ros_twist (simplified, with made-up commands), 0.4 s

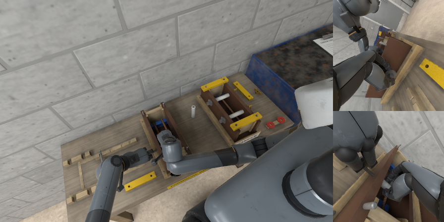R 465 50 91, 3 -15 -99, 99 -12 5, 16, tips 17 28 123, 25 60 125, 6 60 125, -14 43 57. L 473 167 95, 41 -31 -86, 28 94 -20, 16, tips 17 -27 123, 25 -60 125, 6 -60 124, -14 -43 56. Base. Camera 99 185 931, 52 -23 -82, -53 -84 -10

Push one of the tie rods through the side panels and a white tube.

right_twist: {linear: {x: 0.000, y: 0.000, z: 0.000}, angular: {x: 0.00, y: 0.00, z: 0.00}}
right_gripper: {position: 0.001}
right_thumb: {thumb_x: 0.000, thumb_y: 0.000, thumb_z: 0.000}
right_index: {index_x: 0.000, index_y: 0.000, index_z: 0.000}
right_middle: {middle_x: 0.000, middle_y: 0.000, middle_z: 0.000}
right_ring: {ring_x: 0.000, ring_y: 0.000, ring_z: 0.000}
left_twist: {linear: {x: -0.004, y: -0.021, z: 0.001}, angular: {x: 0.00, y: 0.00, z: 0.00}}
left_gripper: {position: 0.002}
left_thumb: {thumb_x: 0.000, thumb_y: 0.000, thumb_z: 0.000}
left_index: {index_x: 0.000, index_y: 0.000, index_z: 0.000}
left_middle: {middle_x: 0.000, middle_y: 0.000, middle_z: 0.000}
left_ring: {ring_x: 0.000, ring_y: 0.000, ring_z: 0.000}
cmd_vel: {linear: {x: 0.000, y: 0.000}, angular: {z: 0.000}}
